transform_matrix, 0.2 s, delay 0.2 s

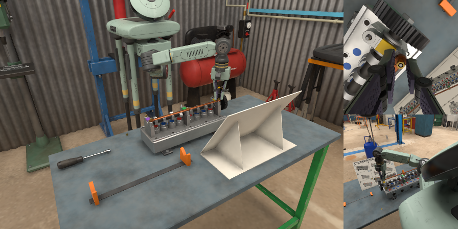R 743 72 185, 0 0 -100, 78 62 0, 15. Base. Camera 1553 -669 652, -77 44 -47, 51 86 -3
matrix: -0.622 0.783 0.002 0.743 0.783 0.622 0.000 0.072 -0.001 0.001 -1.000 0.185; gripper: 0.015
base: 0.000 0.000 0.000

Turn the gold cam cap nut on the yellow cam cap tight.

matrix: -0.998 0.057 0.000 0.743 0.057 0.998 0.002 0.072 0.000 0.002 -1.000 0.184
